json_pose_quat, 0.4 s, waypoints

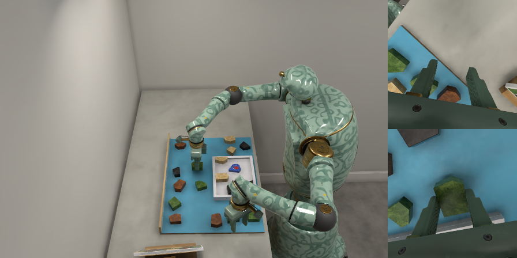R 575 36 56, 0 0 -100, -5 -100 0, 40. L 409 438 105, 0 0 -100, 83 56 0, 46. Base. Camera 518 1443 1379, 4 -78 -62, -100 -2 -4
{"right": {"position": [0.575, 0.036, 0.056], "rotation": [0.001, -1.000, 0.027, 0.000], "gripper": 0.040}, "left": {"position": [0.409, 0.438, 0.105], "rotation": [0.000, -0.468, -0.884, 0.002], "gripper": 0.046}, "base": [0.000, 0.000, 0.000]}

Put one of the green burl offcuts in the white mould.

{"right": {"position": [0.516, 0.048, 0.080], "rotation": [0.001, -1.000, 0.019, 0.000], "gripper": 0.036}}
